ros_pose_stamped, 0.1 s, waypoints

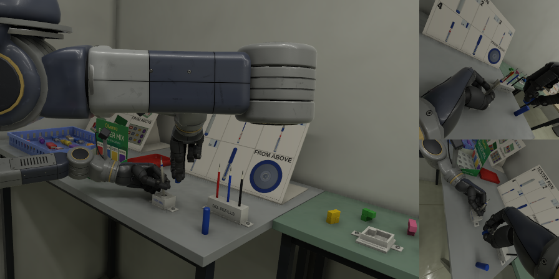R 492 -82 978, 1 -2 -100, 66 75 -1, 1, tips 15 39 124, 24 57 125, 6 53 125, -10 43 56, -22 42 51. L 527 -3 917, 11 -96 -26, -99 -11 0, 0, tips 18 -42 122, 18 -48 123, 6 -45 63, -10 -43 56, -22 -42 51. Base. Camera -84 -656 1248, 75 63 -22, 66 -75 8
right_pose: {position: {x: 0.4922, y: -0.0821, z: 0.9779}, orientation: {x: 0.354, y: 0.935, z: -0.007, w: 0.011}}
right_gripper: {position: 0.0010}
right_thumb: {thumb_x: 0.0150, thumb_y: 0.0393, thumb_z: 0.1241}
right_index: {index_x: 0.0241, index_y: 0.0571, index_z: 0.1254}
right_middle: {middle_x: 0.0064, middle_y: 0.0535, middle_z: 0.1251}
right_ring: {ring_x: -0.0104, ring_y: 0.0432, ring_z: 0.0560}
right_little: {little_x: -0.0221, little_y: 0.0419, little_z: 0.0511}
left_pose: {position: {x: 0.5268, y: -0.0031, z: 0.9172}, orientation: {x: 0.592, y: -0.530, z: 0.452, w: 0.405}}
left_gripper: {position: 0.0000}
left_thumb: {thumb_x: 0.0175, thumb_y: -0.0421, thumb_z: 0.1216}
left_index: {index_x: 0.0177, index_y: -0.0484, index_z: 0.1232}
left_middle: {middle_x: 0.0064, middle_y: -0.0446, middle_z: 0.0632}
left_ring: {ring_x: -0.0100, ring_y: -0.0432, ring_z: 0.0557}
left_little: {little_x: -0.0220, little_y: -0.0420, little_z: 0.0508}
base: {forward: 0.0000, left: 0.0000, turn_left: 0.000}

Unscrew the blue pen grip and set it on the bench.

right_pose: {position: {x: 0.4908, y: -0.0817, z: 0.9284}, orientation: {x: 0.401, y: 0.916, z: -0.003, w: 0.007}}
right_gripper: {position: 0.0000}
right_thumb: {thumb_x: 0.0174, thumb_y: 0.0544, thumb_z: 0.1182}
right_index: {index_x: 0.0211, index_y: 0.0448, index_z: 0.1204}
right_middle: {middle_x: 0.0063, middle_y: 0.0509, middle_z: 0.1235}
right_ring: {ring_x: -0.0098, ring_y: 0.0421, ring_z: 0.0563}
right_little: {little_x: -0.0214, little_y: 0.0410, little_z: 0.0517}
left_pose: {position: {x: 0.5293, y: 0.0085, z: 0.9170}, orientation: {x: 0.596, y: -0.523, z: 0.456, w: 0.404}}
left_thumb: {thumb_x: 0.0196, thumb_y: -0.0700, thumb_z: 0.1050}
left_index: {index_x: 0.0237, index_y: -0.0184, index_z: 0.1037}
left_middle: {middle_x: 0.0064, middle_y: -0.0446, middle_z: 0.0631}
left_ring: {ring_x: -0.0101, ring_y: -0.0435, ring_z: 0.0556}
left_little: {little_x: -0.0215, little_y: -0.0415, little_z: 0.0511}
base: {forward: 0.0000, left: -0.0001, turn_left: -0.001}
